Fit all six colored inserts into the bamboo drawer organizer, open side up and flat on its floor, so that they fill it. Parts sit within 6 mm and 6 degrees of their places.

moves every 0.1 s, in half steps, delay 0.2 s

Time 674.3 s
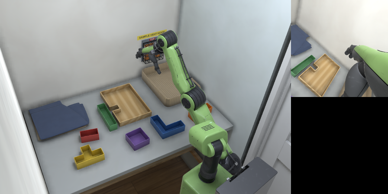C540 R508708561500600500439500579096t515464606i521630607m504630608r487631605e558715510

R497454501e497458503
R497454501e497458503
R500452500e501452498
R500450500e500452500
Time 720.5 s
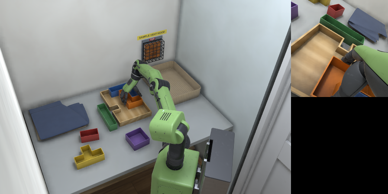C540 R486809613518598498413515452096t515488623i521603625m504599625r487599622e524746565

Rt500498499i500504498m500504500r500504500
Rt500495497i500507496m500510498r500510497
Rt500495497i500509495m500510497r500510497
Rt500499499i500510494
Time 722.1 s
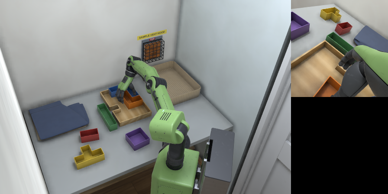C540 R478798603517599496429509430080t515497625i521592625m504591625r487590622e519742563

R440506389491428512500t500512501i500495500m500497500
R447508394494432510500t500502500i500498500m500499500
R458506409495442509500t500503500
R470506428497456507500t500500499
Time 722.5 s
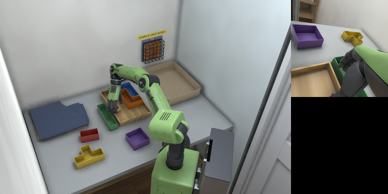C540 R465799580511599498474501403067t515504625i521586625m504587625r487589622e509733557

R485504456498474506500t500502500
R496502481499488504500t500510500i500494500m500496500
R501500496t500501500i500501500m500499500
Ri500502500m500501500
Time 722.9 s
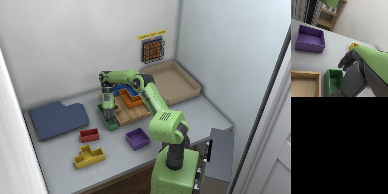C540 R459800568508600499501499400067t515505625i521587625m504587625r487589622e502728551

Rm500502500
B500500505
B500500519
R499500497 B500500538
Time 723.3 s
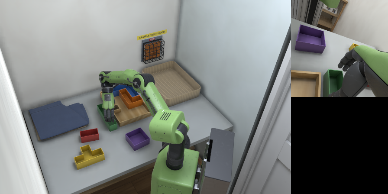C540 R459800567507600498503498400065t515507625i521587625m504587625r487589622e502727551

B500500554
B500500562
R499498497 B500500562
B500500554
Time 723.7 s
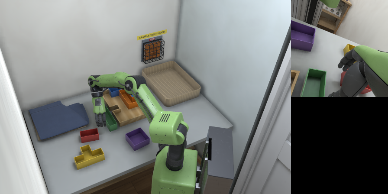C540 R444800556507600499514498401066t515507625i521587625m504587625r487589622e492727546

B500500539
R502500501 B500500520
R503500503
hold
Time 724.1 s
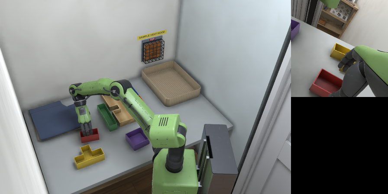C540 R429800541507600500527498404066t515507625i521587625m504587625r487589622e475727536

R501500503500500500500
hold
hold
R502522501
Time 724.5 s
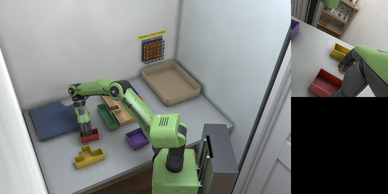C540 R429800541508600500528498404066t515507625i521587625m504587625r487589622e474727536

R504542501
R504546501502502501500
R502534501t500504500i500496500m500496500r500496500
R501518498i500495500m500495500r500495500
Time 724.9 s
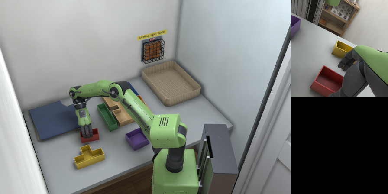C540 R429804541507600501528498404066t515507625i521587625m504587625r487589622e474729536

Rt500504500m500495500r500495500
Rt500504500i500495500m500495500r500495500
Rt500504500i500495500m500495500r500495500
Rt500504500i500495500m500495500r500495500
